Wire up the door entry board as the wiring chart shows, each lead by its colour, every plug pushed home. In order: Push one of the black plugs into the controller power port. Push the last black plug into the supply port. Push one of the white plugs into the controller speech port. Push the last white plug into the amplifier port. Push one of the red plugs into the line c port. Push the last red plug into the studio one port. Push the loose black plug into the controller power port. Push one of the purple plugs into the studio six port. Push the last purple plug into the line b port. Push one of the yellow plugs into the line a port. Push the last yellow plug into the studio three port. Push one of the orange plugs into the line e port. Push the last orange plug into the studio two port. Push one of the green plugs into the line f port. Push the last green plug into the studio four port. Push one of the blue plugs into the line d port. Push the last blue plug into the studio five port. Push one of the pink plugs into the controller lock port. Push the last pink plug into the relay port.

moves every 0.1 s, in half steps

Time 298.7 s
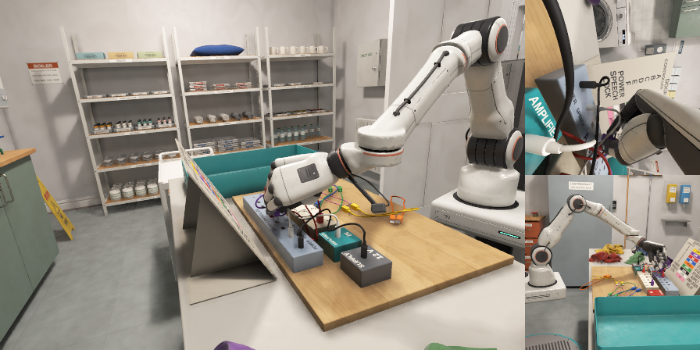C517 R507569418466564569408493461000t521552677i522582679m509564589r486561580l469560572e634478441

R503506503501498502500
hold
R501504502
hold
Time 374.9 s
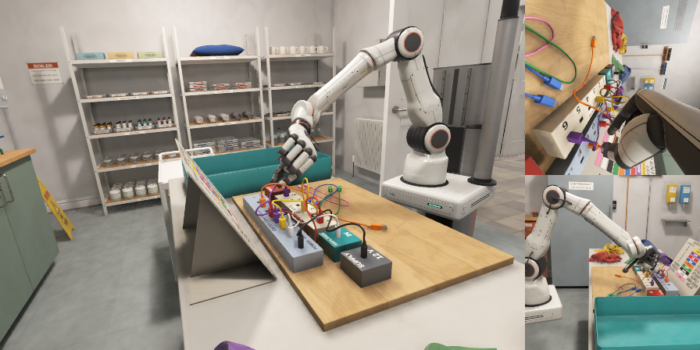C517 R510561452431562463543494410006t521547677i522586679m509562606r486557594l469556585e625467519

R520496496535478530500
R520492496538476533500
R520490496540474533500
R520492498539472535500
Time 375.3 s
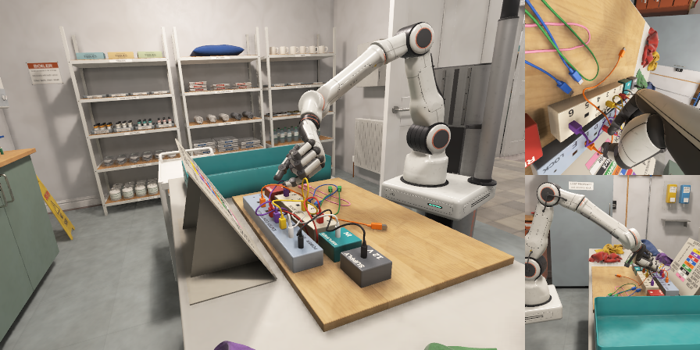C517 R514560451422553466556534424006t521547677i522586679m509562606r486557594l469556585e633464518

R520492498539472535500
R520492498538472533500
R518494495536472532500
R518496495536472532500
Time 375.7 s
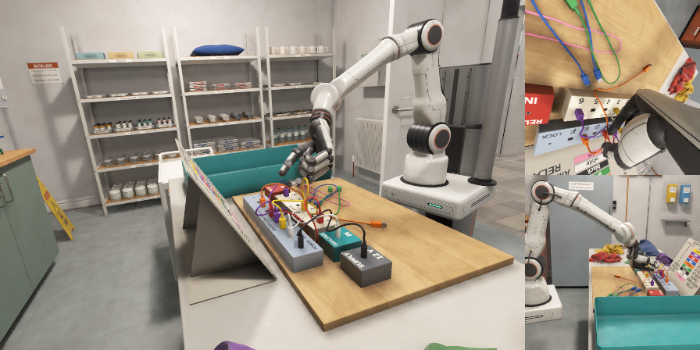C517 R518558450417541462556568452006t521547677i522586679m509562606r486557594l469556585e640462519

R518496495538470535500
R518494497536468534500
R518494497536468532500
R516496495536468534500
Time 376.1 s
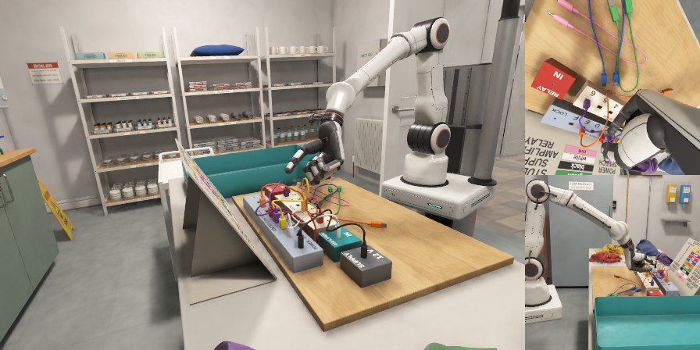C517 R521557449418532453544588482006t521547677i522586679m509562606r486557594l469556585e646462520

R516496495534468533500
R516496495532468533500
R516494495532466533500
R517498493534466533500
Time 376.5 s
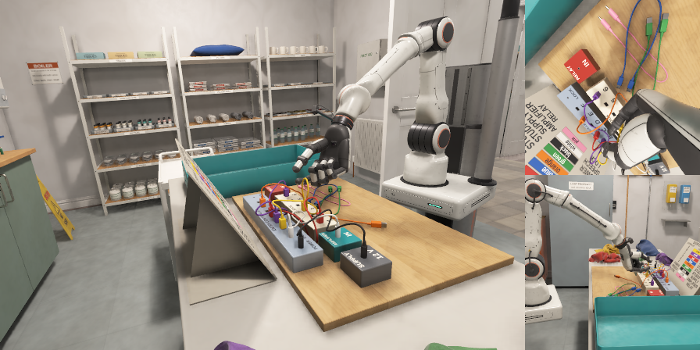C517 R525556446425524439519597515006t521547677i522586679m509562606r486557594l469556585e650461521

R515496492531466535500
R515496492529466534500
R515498492530464532500
R515498492530464532500
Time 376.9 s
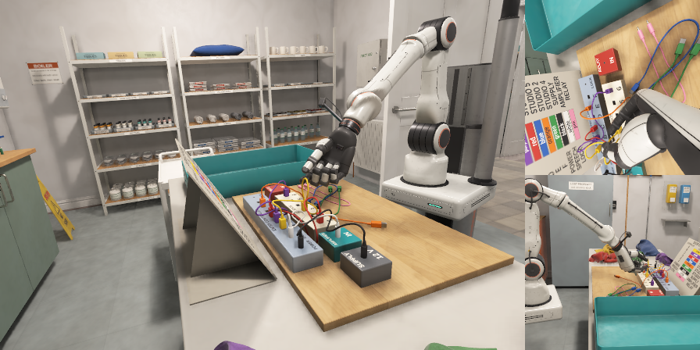C517 R529556443439523424482589541006t521547677i522586679m509562606r486557594l469556585e653461523

R516496490529462534500
R516498490525462533500
R515498492522464530500
R513498491521468527500
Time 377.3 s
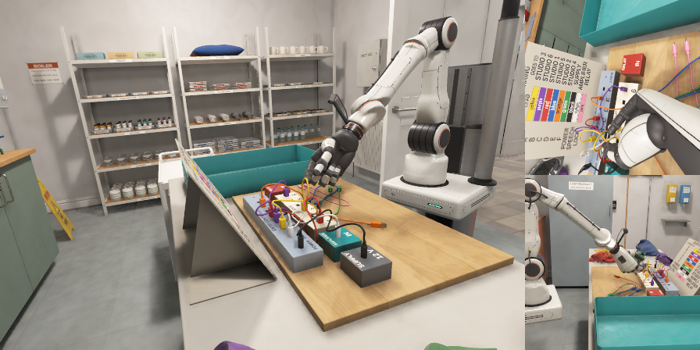C517 R533556440455526415452573548006t521547677i522586679m509562606r486557594l469556585e655461524

R516498490521466525500
R518500489523462528500
R518500489523460528500
R519500487523460528500
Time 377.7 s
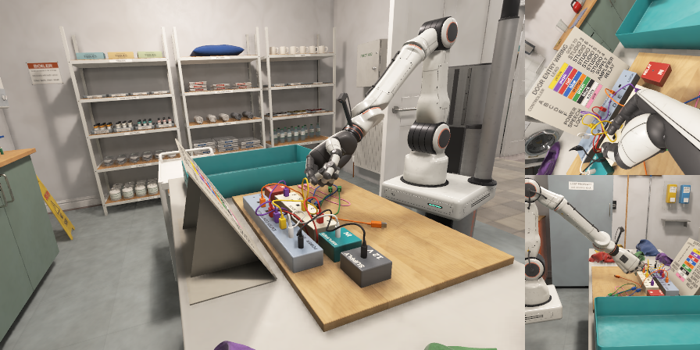C517 R538556437474534410425552541006t521547677i522586679m509562606r486557594l469556585e655461524

R521500486521458527500
R523500486521458527500
R523502486520458525500
R523502486520456525500
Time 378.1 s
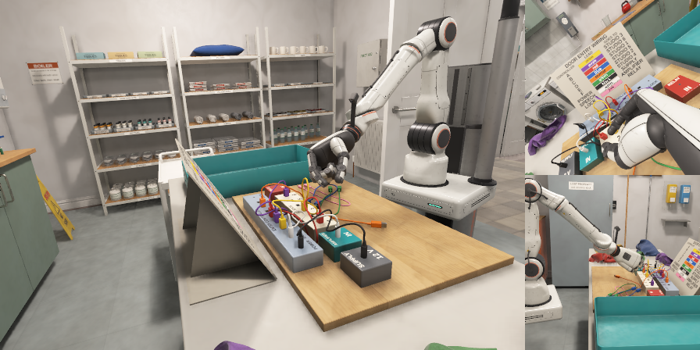C517 R544557433497548413405525517006t522547677i522586679m509562606r486557594l469556585e653461523

R523502486520456525500
R525502487520454525500
R524502489518454524500
R524502489516454524500
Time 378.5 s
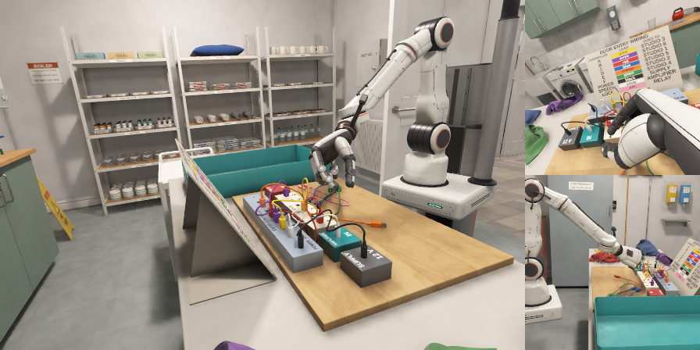C517 R551559431516563424401506485006t522547677i522586679m509562606r486557594l469556585e650461522

R524502489516454522500
R526504489518452522500
R526504489516452522500
R526502489515452519500
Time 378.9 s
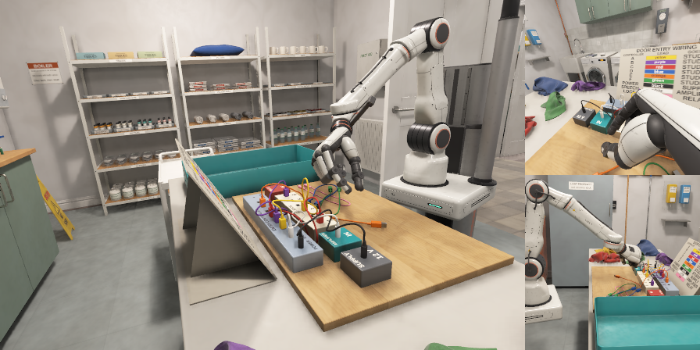C517 R556560429527574439411495455006t522547677i522586679m509562606r486557594l469556585e645462520

R528502490515450519500
R528504490515450519500
R528506492516452517500
R525508493514456517500
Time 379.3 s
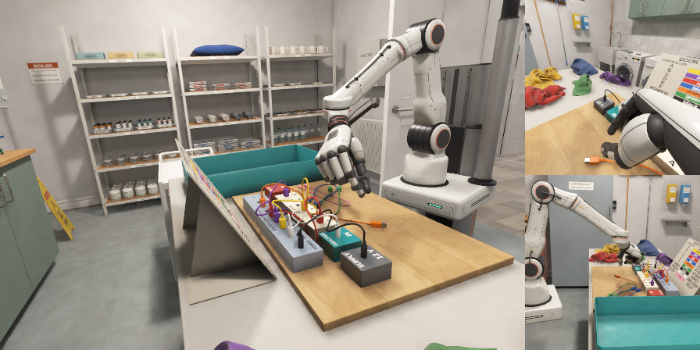C517 R563562428534586461435491424006t522547677i522586679m509562606r486557594l469556585e640463517

R523516494512462514500
R520524498510468509500
R515530498506476506500
R511534499503486503500
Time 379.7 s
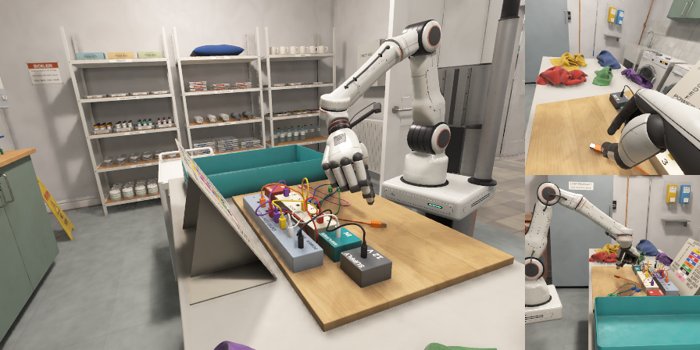C517 R568568428533592480461494408006t522547677i522586679m509562606r486557594l469556585e635464514

R507530498501494502500
R504524499
R502512501
R501504502
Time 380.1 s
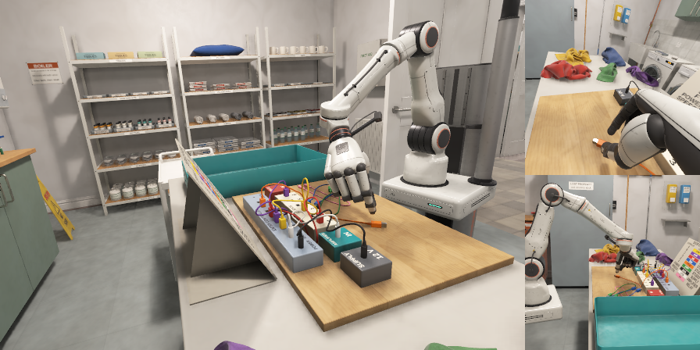C517 R568574427533593482464494407006t522547677i522586679m509562606r486557594l469556585e633465512

R501498502500500500500
hold
hold
R502506499
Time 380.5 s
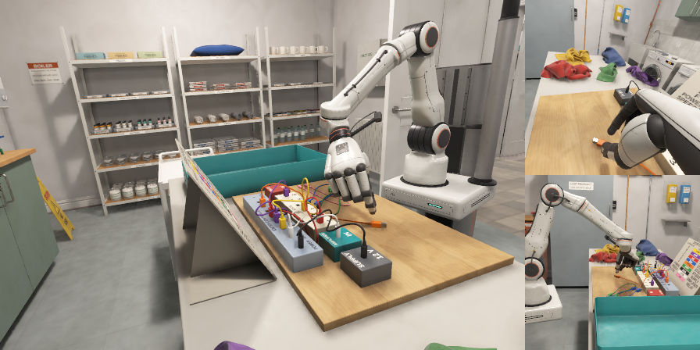C517 R568574427533593482464494407006t522547677i522586679m509562606r486557594l469556585e633465512

R506514495500502500500
R508522494500504500500
R508528494498504501500
R506528495498504501500
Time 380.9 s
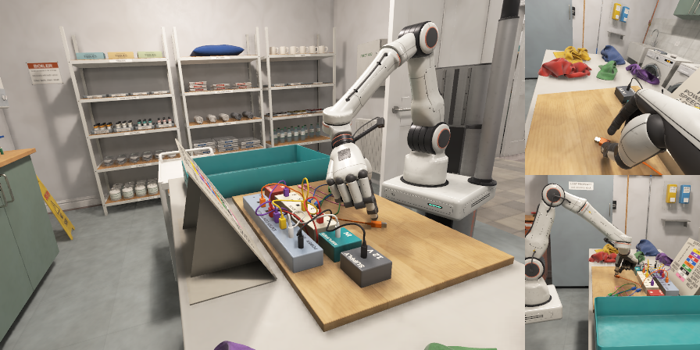C517 R570579426532593481462494408006t522547677i522586679m509562606r486557594l469556585e632465511

R502524499
R500518500
R501514502
R501506502
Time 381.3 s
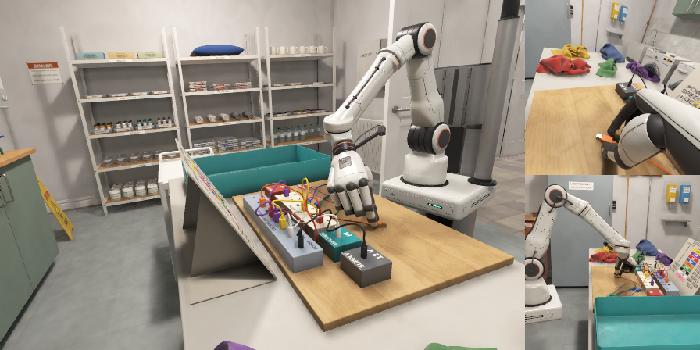C517 R570583425532593480461494408006t522547677i522586679m509562606r486557594l469556585e630466510

hold
Rt499503500i500495500
Rt499505500i500494500
R502502501t499505500i500493500
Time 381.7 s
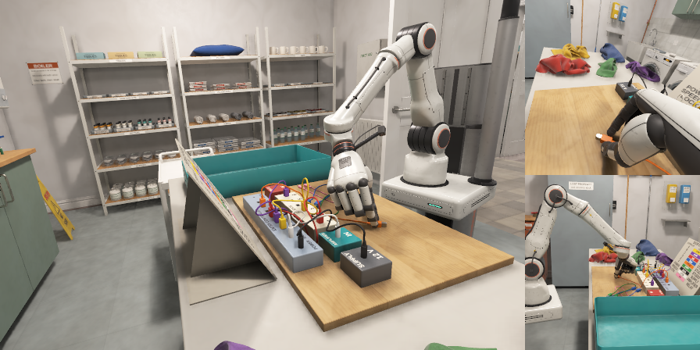C517 R570583426532593480461494408003t522548677i522582679m509562606r486557594l469556585e630466510

Rt499506499i500498499
R502502501500500500500t500507498i501493498m500500499r500500499l501500499
Rt500514495i502487495m500500496r500500496l501500497
Rt501520493i503480493m500499495l501501496
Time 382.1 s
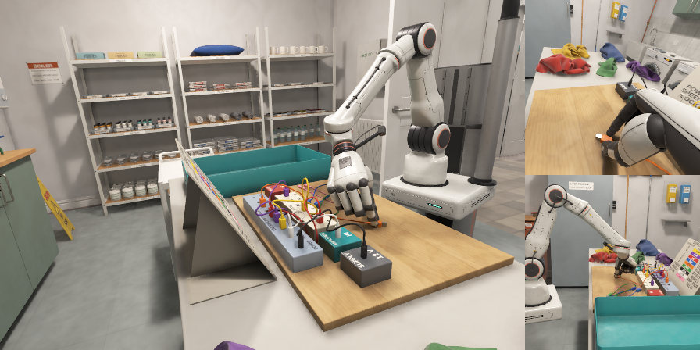C517 R570583426532593480461494408001t522549677i523580678m509562603r486557592l470556582e630466510

R500502500m500500495r500500496l501501496
R500500500i503481493m500500495r500500496l501501496
R500492500m500500496r500500496
R500480500m500500496r500501496l500501497
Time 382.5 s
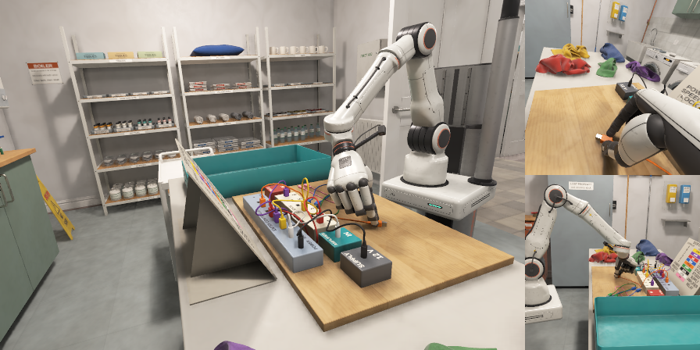C517 R570583425532593480461494408000t522550677i523580678m509562597r486557587l470557578e630466510

R501470502t502517495i503484495m500500496r500501496l500500497
R501466502t501511497i502490497m500500496r499501496l500501497
R499470502t501509497i502492497m500500496r499501496l500501497
R500480500i501491497m500500496l500501497
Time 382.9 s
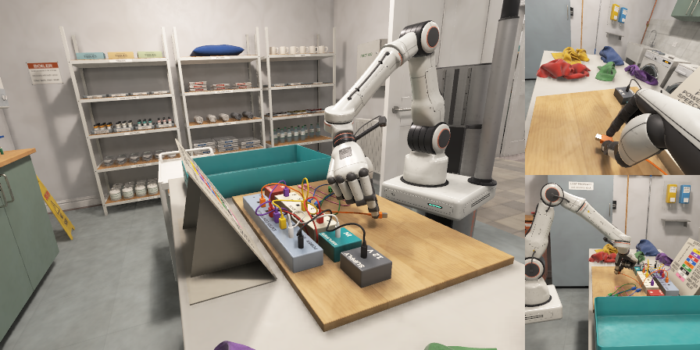C517 R570576425532593480461494408001t522549677i523581678m509562592r486558582l469559574e633465512

Rm500501497r500502498l500501498
R502496501m500501497
R501498502
Rm500501499r499502499
hold
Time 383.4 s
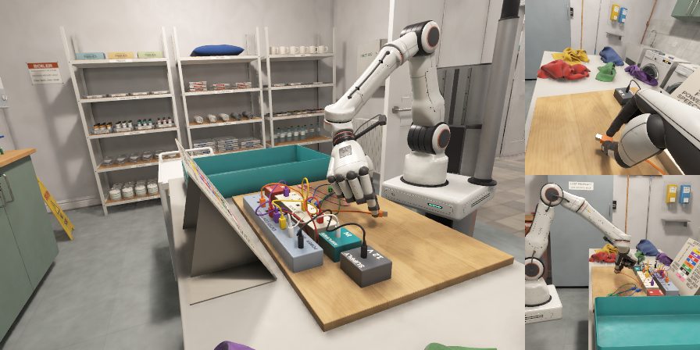C517 R570576425532593480461494408002t522549676i523581679m509564589r485561580l469559572e634465512

hold
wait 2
R498488501499502504500
R496476499500504508500
R495466496498506514500
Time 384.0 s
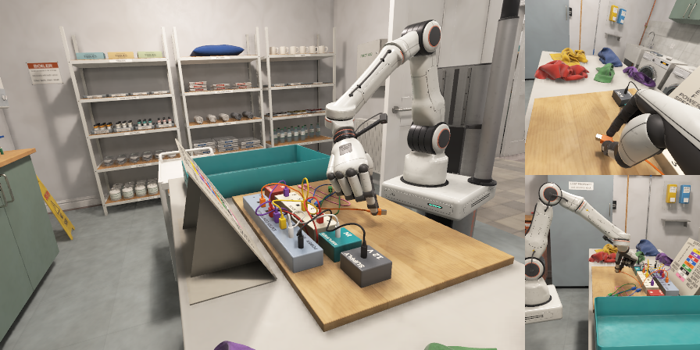C517 R569573425529593479460492409002t522549676i523581679m509564589r485561580l469559572e636464513

R491464495497510522500t501511498i501490497
R485464493497514530500t501510498i501491497
R483466493497516537500i502490497
R481470494498518539500t502512496i502488496
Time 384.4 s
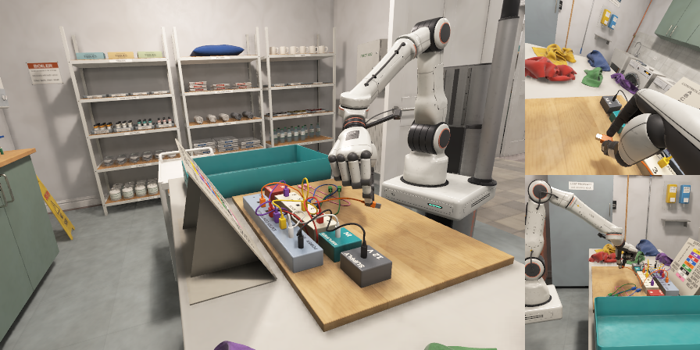C517 R564566423506597476454481413001t522550677i523581679m509564589r485561580l469559572e647461519

R479472494502520540500t502514495i502486495
R478474495505522537500t502516495i502484494
R480476498506522535500t502518495i503482494
R479480500508520530500t502520494i503481493
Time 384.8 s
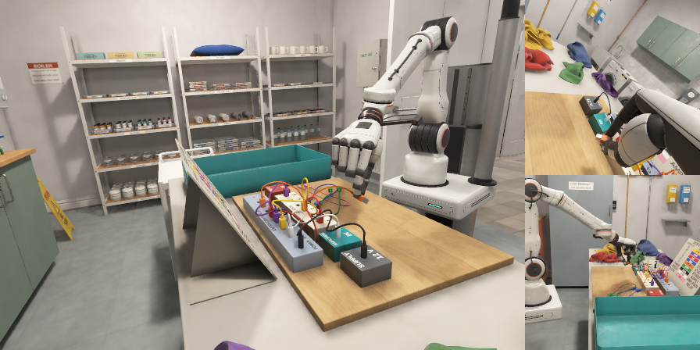C517 R558561422476595480447470420001t522550677i523580678m509564589r485561580l469559572e655461524

R483484501509518524500
R482482499512518522500t502519494
R482484499516520522500
R480486498521524521500
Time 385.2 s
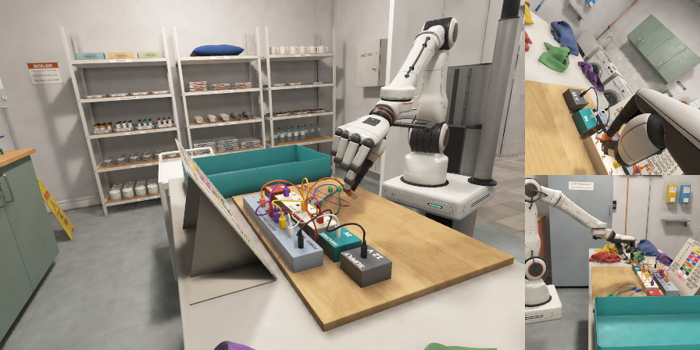C517 R553557423458591493441468426001t522550677i523580678m509564589r485561580l469559572e656461524

R478488497525526520500
R476490497528526519500
R476492497531528516500
R476496497533528514500
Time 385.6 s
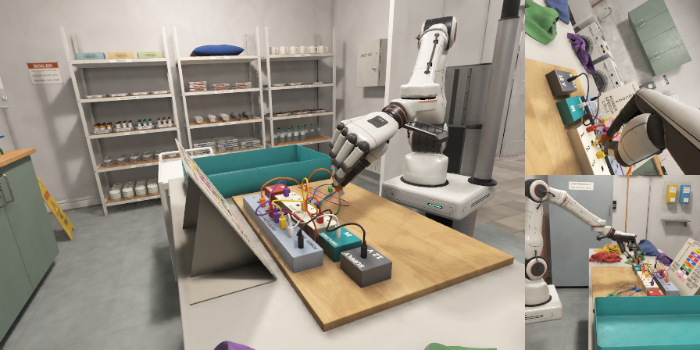C517 R547555425448583521431474433001t522550677i523580678m509564589r485561580l469559572e650462515

R478500497536528513500
R478502497536530511500
R476506495536530511500
R476510495537528509500
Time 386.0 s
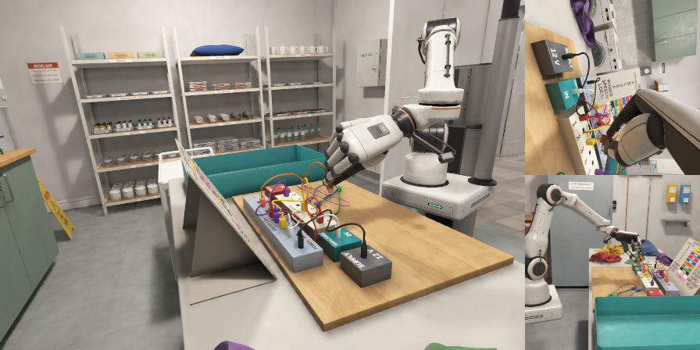C517 R542554426451569553418484444001t522550677i523580678m509564589r485561580l469559572e642467496

R480514496535528509500
R482520499529526507500
R488530498524520505500
R492538500517514505500
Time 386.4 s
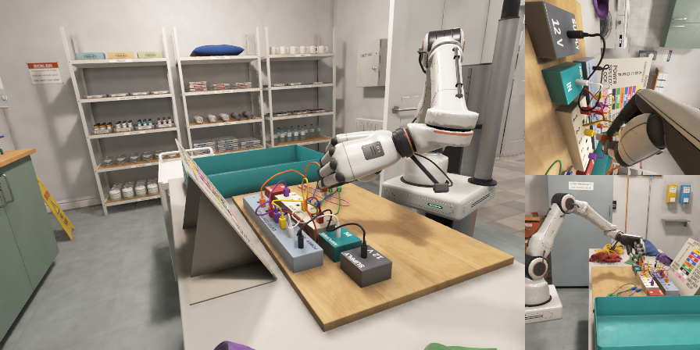C517 R539558426461554575409492459001t522550677i523580678m509564589r485561580l469559572e634477478

R496538501510506503500
R497534503506502502500t502516495i503483494
R499526504t502514496i503485495
R499518502t501509497i501491497r500501499
